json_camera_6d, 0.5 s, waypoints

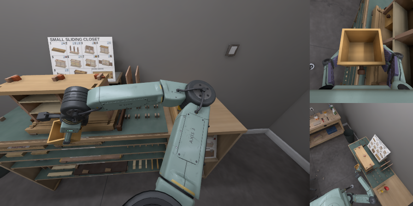R -370 117 446, -62 48 62, -19 -86 48, 92. Base. Camera 510, 0 -80 -60
{"arm": {"position": [-0.370, 0.117, 0.446], "rotation": [-0.763, -0.184, -0.619, -0.187, -0.855, 0.484], "gripper": 0.092}, "base": [0.000, 0.000, 0.000]}

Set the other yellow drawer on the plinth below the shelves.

{"arm": {"position": [-0.408, 0.111, 0.452], "rotation": [-0.774, -0.410, -0.483, 0.130, -0.848, 0.513], "gripper": 0.083}, "base": [0.000, 0.000, 0.000]}
